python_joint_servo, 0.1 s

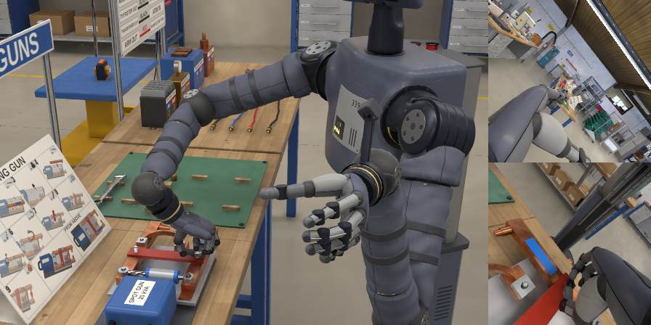R joints 68 28 -91 83 104 -93 -119, 422 -126 57, 0 0 -100, -99 13 0, 5, tips 18 32 106, 18 60 108, 7 44 67, -10 40 59, -21 39 54. L joints 20 21 31 141 -6 -74 94, 462 488 501, 100 7 4, 8 -99 -11, 96, tips 15 12 123, 21 -106 124, 4 -106 125, -13 -107 122, -28 -104 102. Torso joints 775. Base. Camera 737 1124 872, -30 -86 -41, -95 33 -1
right.servo_j([1.179, 0.494, -1.593, 1.440, 1.821, -1.630, -2.075])
right.gripper.move(0.005)
right.move_thumb(0.018, 0.032, 0.106)
right.move_index(0.018, 0.060, 0.108)
right.move_middle(0.007, 0.044, 0.067)
right.move_ring(-0.010, 0.040, 0.059)
right.move_little(-0.021, 0.039, 0.054)
left.servo_j([0.355, 0.367, 0.534, 2.454, -0.103, -1.295, 1.639])
left.gripper.move(0.096)
left.move_thumb(0.015, 0.012, 0.123)
left.move_index(0.021, -0.106, 0.124)
left.move_middle(0.004, -0.106, 0.125)
left.move_ring(-0.013, -0.107, 0.122)
left.move_little(-0.028, -0.104, 0.102)
torso.move(0.775)
base.move(0.000, 0.000, 0.000)

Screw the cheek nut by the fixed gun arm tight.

right.servo_j([1.118, 0.628, -1.515, 1.523, 1.866, -1.411, -1.731])
right.gripper.move(0.000)
right.move_thumb(0.018, 0.038, 0.103)
right.move_index(0.019, 0.051, 0.104)
right.move_middle(0.007, 0.044, 0.065)
right.move_ring(-0.010, 0.041, 0.057)
right.move_little(-0.021, 0.040, 0.052)
left.servo_j([0.358, 0.369, 0.532, 2.453, -0.105, -1.298, 1.639])
torso.move(0.774)
